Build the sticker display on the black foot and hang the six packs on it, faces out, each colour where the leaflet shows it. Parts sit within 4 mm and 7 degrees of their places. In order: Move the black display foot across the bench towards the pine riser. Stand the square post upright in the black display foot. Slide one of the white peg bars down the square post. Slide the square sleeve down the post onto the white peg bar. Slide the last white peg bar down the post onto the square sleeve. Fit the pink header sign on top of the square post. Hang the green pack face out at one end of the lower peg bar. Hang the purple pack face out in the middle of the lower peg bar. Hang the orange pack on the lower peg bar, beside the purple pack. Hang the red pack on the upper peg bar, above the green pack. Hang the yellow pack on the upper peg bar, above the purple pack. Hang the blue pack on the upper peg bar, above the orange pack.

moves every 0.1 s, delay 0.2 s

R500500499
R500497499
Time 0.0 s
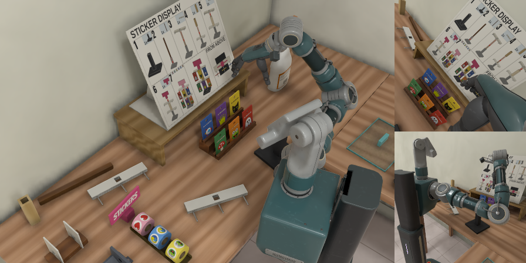C546 R541732542499600500408499538096t515488623i521606624m504606625r487607622l472604602e616746532

R500490499e501492499
R500481498e501482499
R500475498e501477499
R500474498e501477499
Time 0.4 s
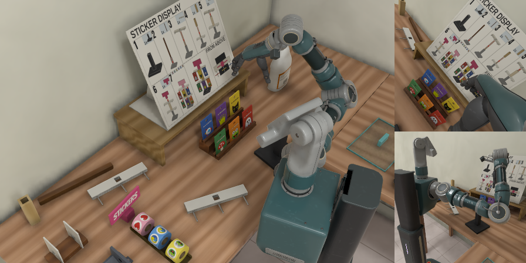C546 R541729542499600500408499538096t515488623i521606624m504606625r487607622l472604602e616745532

R500477499e502478498
R500484499e504483497
hold
hold
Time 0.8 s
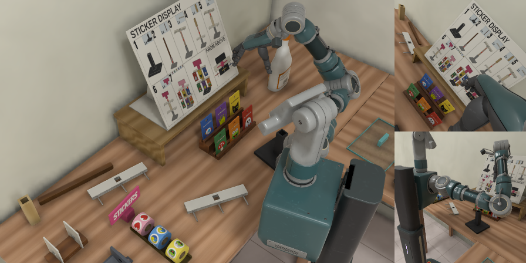C546 R541719542499600500408499538096t515488623i521606624m504606625r487607622l472604602e615735532

R500499499
hold
hold
B499500499
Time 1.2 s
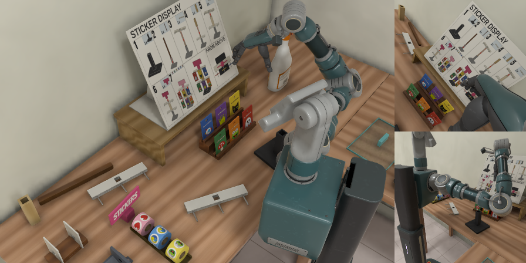C546 R541718542499600500408499538096t515488623i521606624m504606625r487607622l472604602e616733532

B492503490
B480508475
B467515458
R505497494 B455520443
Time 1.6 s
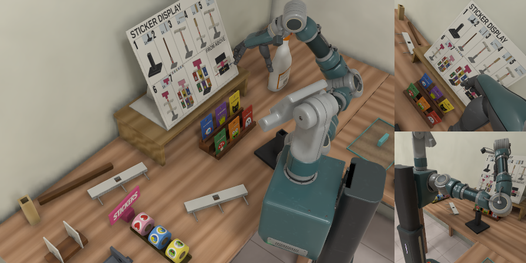C546 R545719542500600500409500541096t515488623i521606624m504606625r487607622l472604602e621733528

B448525433
B444526429
B445527430
B448524434
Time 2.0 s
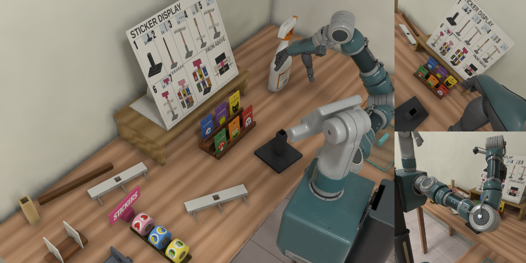C546 R579718529499600500416499554096t515488623i521606624m504606625r487607622l472604602e646733509

B456521443
B466515456
B479510472
hold
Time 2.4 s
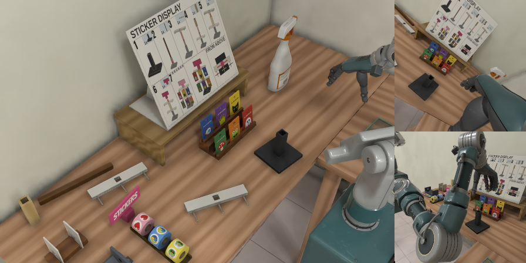C546 R614718508499600501427499568096t515488623i521606624m504606625r487607622l472604602e678732476

hold
hold
hold
hold
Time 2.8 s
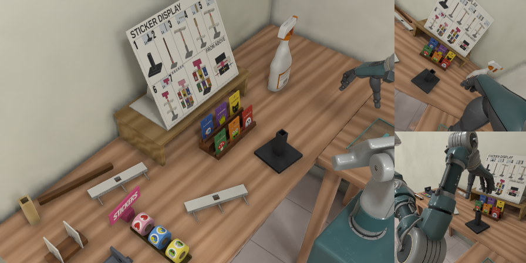C546 R619718505499600500429499571096t515488623i521606624m504606625r487607622l472604602e685732466

hold
hold
hold
hold
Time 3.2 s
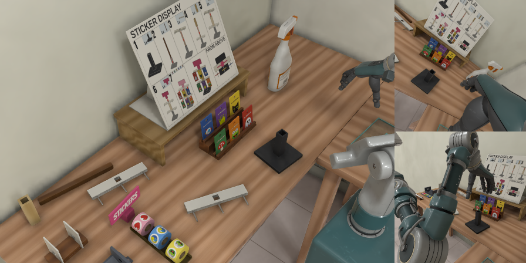C546 R619718504499600500429499571096t515488623i521606624m504606625r487607622l472604602e684733466

hold
Rr500498500
Ri501500500m501500500r500475500l501490505
Ri502500500m502500500r501445484l504460505
Rr502440459l507438484
Ri502500500r503460446l506447457
